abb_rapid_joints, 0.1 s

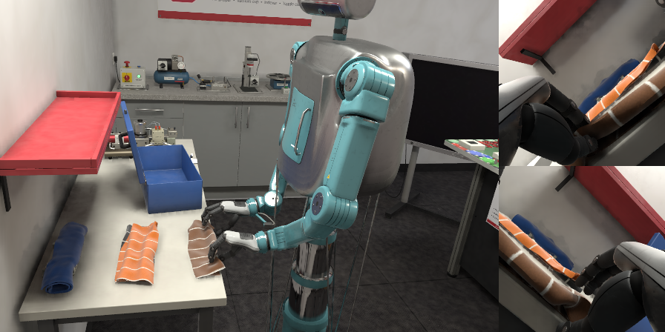R joints -1 13 -63 68 -94 -58 124, 347 -76 26, 68 1 -74, 74 2 68, 49, tips 15 15 125, 21 79 125, 4 79 125. L joints 17 20 -92 69 -70 -72 129, 360 103 24, 67 -3 -74, -74 3 -67, 0, tips 15 -39 124, 21 -53 125, 5 -53 125. Torso joints 539. Base. Camera 512 1192 768, -20 -91 -37, -98 19 6
T_ROB_R: MoveAbsJ [-0.7,12.7,-62.7,67.7,-93.8,-58.5,123.5], vmax, fine, tool0;
T_ROB_R: g_MoveTo 49.5;
T_ROB_R: Set_thumb [14.7,14.7,124.5];
T_ROB_R: Set_index [21.0,79.4,125.0];
T_ROB_R: Set_middle [3.9,79.1,125.3];
T_ROB_L: MoveAbsJ [16.8,20.2,-91.8,69.1,-70.3,-72.4,128.5], vmax, fine, tool0;
T_ROB_L: g_MoveTo 0.0;
T_ROB_L: Set_thumb [14.6,-39.3,123.6];
T_ROB_L: Set_index [20.7,-53.2,125.2];
T_ROB_L: Set_middle [4.6,-52.9,125.2];
Set_torso [538.7];
Set_base [0.0,0.0,0.0];

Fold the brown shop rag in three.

T_ROB_R: MoveAbsJ [0.8,10.6,-63.6,61.8,-95.0,-58.9,127.4], vmax, fine, tool0;
T_ROB_R: g_MoveTo 50.0;
T_ROB_R: Set_thumb [14.8,14.4,124.5];
T_ROB_R: Set_index [21.0,79.6,125.0];
T_ROB_R: Set_middle [4.0,78.9,125.3];
T_ROB_L: Set_thumb [16.9,-55.6,117.5];
T_ROB_L: Set_index [20.5,-41.8,121.0];
T_ROB_L: Set_middle [4.8,-47.4,122.8];
